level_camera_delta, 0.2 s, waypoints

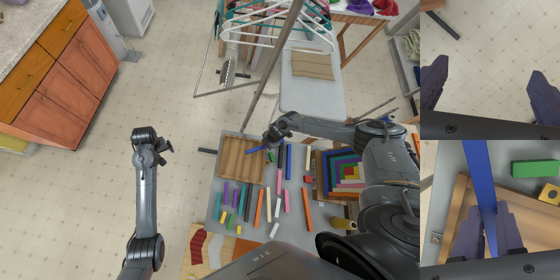R 329 902 317, 3 100 1, 32 0 -95, 18. L -230 735 216, 0 100 0, -91 0 -41, 94. Base. Camera 1863, 0 93 36, 100 0 0

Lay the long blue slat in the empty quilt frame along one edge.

R444500523500530499482 L500500500 B500500500
